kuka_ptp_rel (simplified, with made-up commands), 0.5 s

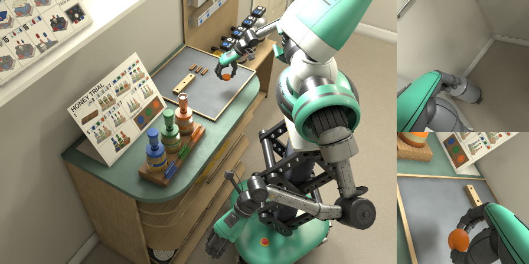R joints 91 130 -122 135 59 -29 10, 253 -416 895, 1 0 -100, 100 8 1, 35, tips 15 21 124, 24 70 125, 6 71 125, -10 41 57, -21 41 52. L joints -24 41 34 132 29 -86 38, 350 455 970, 0 1 -100, -82 -57 0, 96, tips 15 12 123, 21 -106 124, 4 -106 125, -12 -107 122, -28 -104 102. Torso joints 322. Base. Camera 448 1001 2083, -3 -67 -74, -100 5 -1

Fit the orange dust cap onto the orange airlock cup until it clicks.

R: PTP_REL {A1 10.14, A2 -15.50, A3 4.79, A4 3.93, A5 -3.27, A6 -16.68, A7 18.06}
R: GRIP(20.5)
R: SET_ring({ring_x -0.9, ring_y 1.4, ring_z -1.4})
L: PTP_REL {A1 -0.07, A2 -0.07, A3 0.23, A4 0.05, A5 0.13, A6 0.00, A7 -0.12}
